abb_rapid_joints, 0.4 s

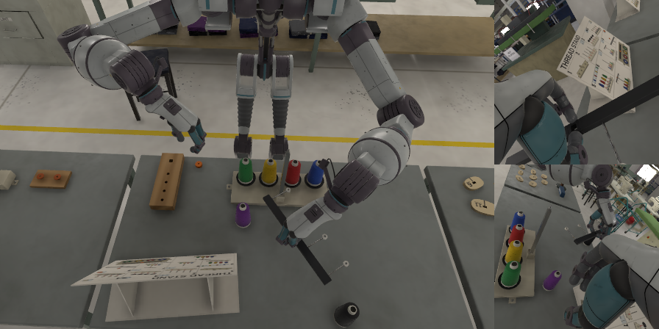R joints 79 67 -45 122 94 -72 -10, 585 -233 1122, -1 1 -100, 50 87 0, 36, tips 21 30 153, 34 86 155, 9 86 154. L joints 77 33 -46 88 70 -67 -16, 827 91 1000, 7 -8 -99, -59 80 -11, 7, tips 24 -39 133, 27 -76 135, 9 -56 78. Torso joints 491. Base. Camera 1183 -31 1850, -58 -2 -81, -5 100 0
T_ROB_R: MoveAbsJ [79.0,66.7,-45.1,121.6,94.1,-72.3,-10.4], vmax, fine, tool0;
T_ROB_R: g_MoveTo 36.0;
T_ROB_R: Set_thumb [21.3,29.7,153.1];
T_ROB_R: Set_index [33.9,86.0,154.9];
T_ROB_R: Set_middle [9.0,86.2,154.1];
T_ROB_L: MoveAbsJ [76.8,33.4,-46.3,88.1,70.3,-67.3,-15.9], vmax, fine, tool0;
T_ROB_L: g_MoveTo 7.0;
T_ROB_L: Set_thumb [24.0,-38.7,133.1];
T_ROB_L: Set_index [26.5,-75.9,134.7];
T_ROB_L: Set_middle [8.8,-56.2,78.2];
Set_torso [490.9];
Set_base [0.0,0.0,0.0];

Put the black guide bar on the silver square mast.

T_ROB_R: MoveAbsJ [79.0,66.7,-45.2,121.6,94.1,-72.4,-10.3], vmax, fine, tool0;
T_ROB_R: g_MoveTo 35.8;
T_ROB_R: Set_thumb [21.9,29.8,153.0];
T_ROB_L: MoveAbsJ [77.9,37.7,-45.1,105.6,58.4,-74.7,12.5], vmax, fine, tool0;
T_ROB_L: g_MoveTo 0.0;
T_ROB_L: Set_thumb [25.3,-47.4,129.6];
T_ROB_L: Set_index [28.4,-68.9,131.6];
T_ROB_L: Set_middle [8.8,-56.2,78.1];
